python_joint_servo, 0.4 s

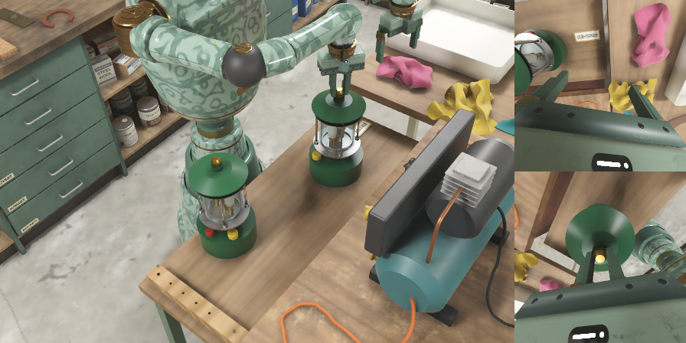R joints 96 -1 -92 83 -121 106 89, 425 75 299, -1 1 -100, -64 -77 0, 23. L joints 109 57 -107 104 127 -100 57, 461 304 308, 0 0 -100, 33 94 0, 110. Torso joints 389. Base. Camera 1049 -920 1209, -48 50 -72, 77 64 -6
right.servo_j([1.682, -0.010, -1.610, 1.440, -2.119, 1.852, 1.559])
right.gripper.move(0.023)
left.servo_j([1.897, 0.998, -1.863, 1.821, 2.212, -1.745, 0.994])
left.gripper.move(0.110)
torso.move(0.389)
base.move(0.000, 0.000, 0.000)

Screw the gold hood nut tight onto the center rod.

right.servo_j([1.605, -0.014, -1.522, 1.427, -2.261, 1.970, 2.474])
right.gripper.move(0.000)
left.servo_j([1.897, 0.997, -1.863, 1.819, 2.212, -1.745, 0.994])
